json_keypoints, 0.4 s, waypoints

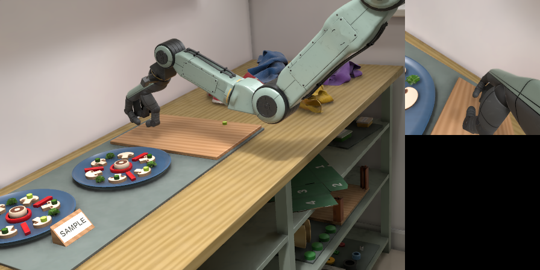R 819 -31 57, 2 0 -100, 99 -15 2, 14, tips 22 33 128, 23 80 130, 8 53 89, -13 48 80. Base. Camera -275 1278 627, 53 -78 -34, -84 -53 -10
{"arm": {"points": [817.0, -31.4, 177.0, 802.1, -28.9, 56.7, 835.8, -34.0, 57.2], "thumb": [22.2, 32.8, 128.4], "index": [23.3, 79.6, 130.1], "middle": [8.3, 52.6, 89.1], "ring": [-13.5, 48.2, 79.6]}, "base": [0.0, 0.0, 0.000]}

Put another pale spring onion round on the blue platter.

{"arm": {"points": [870.4, -159.4, 170.7, 856.3, -157.1, 50.3, 890.0, -162.2, 51.1], "thumb": [21.8, 32.3, 128.6], "index": [23.4, 79.1, 130.6], "middle": [8.3, 52.6, 88.4], "ring": [-13.5, 48.0, 79.5]}, "base": [0.0, 0.0, -0.001]}
